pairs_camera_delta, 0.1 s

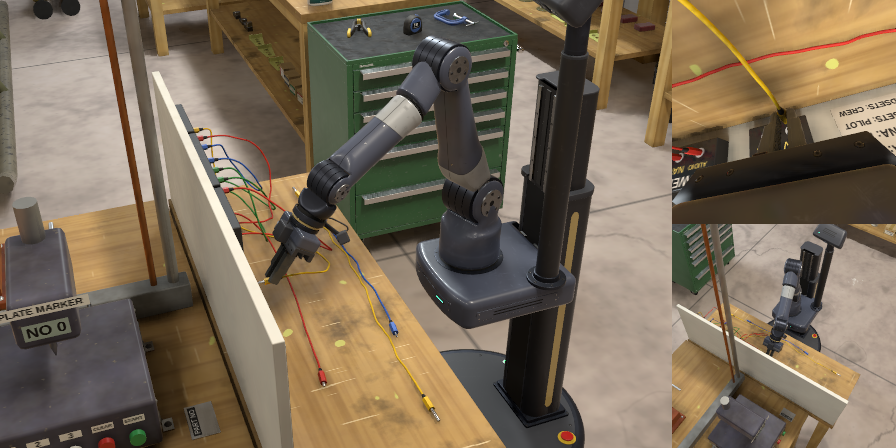R -125 103 1680, -50 82 26, 36 48 -80, 11. Base. Camera 1051, -3 -85 -53

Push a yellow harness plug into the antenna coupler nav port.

position x=-6 y=+1 z=+1 rotation rx=+0.0 ry=+1.5 rz=+1.4 grip=-11 | base forward=+0 left=+0 turn_left=+0.0
